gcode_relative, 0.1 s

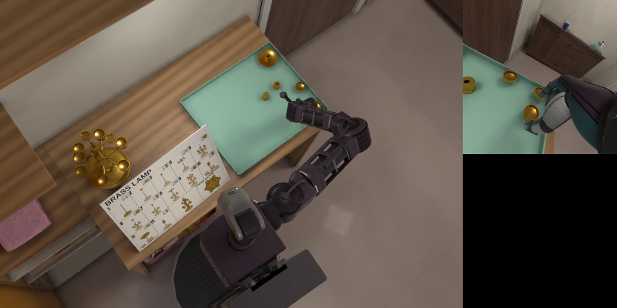R 362 -536 82, 20 -1 -98, -6 -100 -1, 34, tips 13 7 104, 13 71 105, 5 36 62, -8 34 55, -18 33 50. Base. Camera -34 166 1688, 23 -22 -95, -55 -83 6

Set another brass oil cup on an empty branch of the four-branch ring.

G91 G1 X-1.0 Y-1.7 Z-8.9 A0.0 B-0.1 C-0.3 S34.1
